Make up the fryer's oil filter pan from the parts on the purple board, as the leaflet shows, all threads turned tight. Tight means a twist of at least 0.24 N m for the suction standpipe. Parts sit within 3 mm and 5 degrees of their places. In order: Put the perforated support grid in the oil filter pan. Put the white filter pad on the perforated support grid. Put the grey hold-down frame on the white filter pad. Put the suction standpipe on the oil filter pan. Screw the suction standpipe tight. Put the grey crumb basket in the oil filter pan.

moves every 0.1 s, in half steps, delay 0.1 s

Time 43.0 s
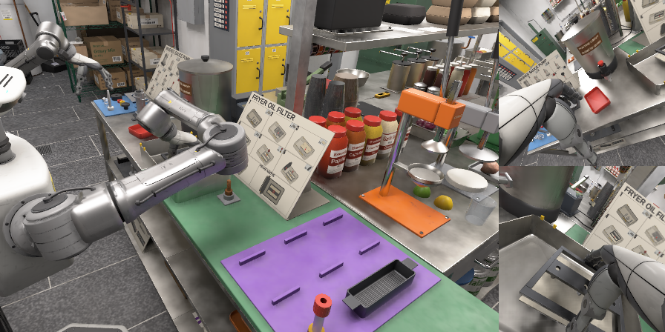C530 R449653513499600507583497556104t508484629i525621630m507620632r488620628e488595433 L353610572500600500428500430104t509510633i525388635m507387635r489387631e266611533

R499522496t497519503
R499520497t496519503
R499510497t496519503
Rt496519503
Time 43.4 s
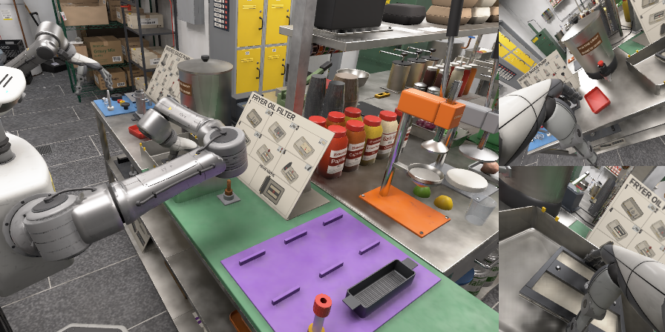C530 R449659513499600507583497556104t508484629i525621630m507620632r488620628e488598433 L353610572500600500428500430104t509510633i525388635m507387635r489387631e266611533

R499496496t496519504i500489504
Rt496519504
R499500497t497515503i500492503m500493501r500495502
Rt499505502i500498501m500498501r500499500
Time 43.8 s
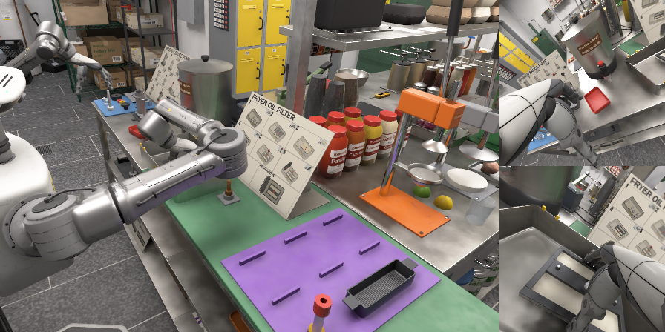C530 R449659513499600507583497556104t508483629i525620631m507620632r488620628e488598433 L353610572500600500428500430104t509510633i525388635m507387635r489387631e266611533

Rt500501500i500501500m500501500r500501500
Rt500500499i500501499r500501499
Rt500500499m500501499r500501499
Rt500499499i500500499m500501499r500501499
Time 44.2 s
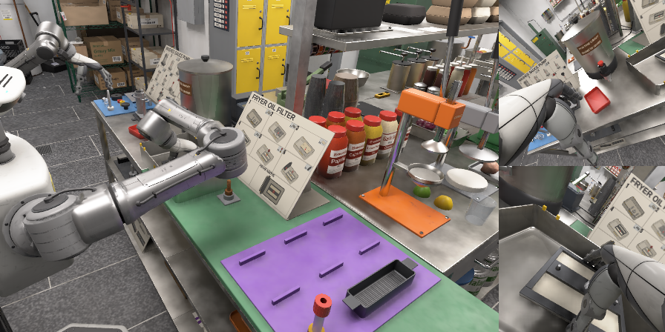C530 R448659513500600507583497556104t508482628i525622630m507622631r488622627e488598434 L353610572500600500428500430104t509510633i525388635m507387635r489387631e266611533

Rt500497499i500503497m500503497r500503498
Rt499494499i500505496m500505496r500506495
R501498496t499495499i500504497r500505496
Ri500501499m500502498r500503498
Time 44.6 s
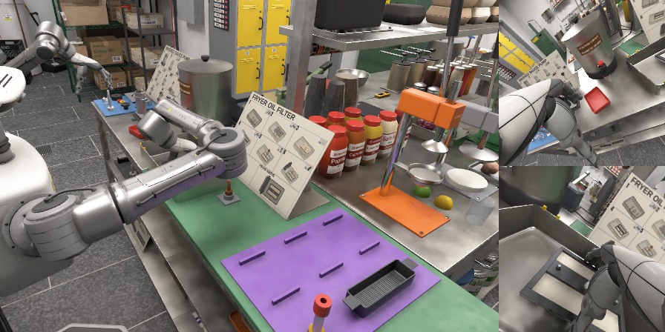C530 R448659513499600507583497556104t507478627i525626626m507625628r488626624e488598434 L353610572500600500428500430104t509510633i525388635m507387635r489387631e266611533

R501494496
R506478489
R514458479500502500500i500500501m499499502r500497501
R531448454499508502500t501504501i500496503m499495504r500494504
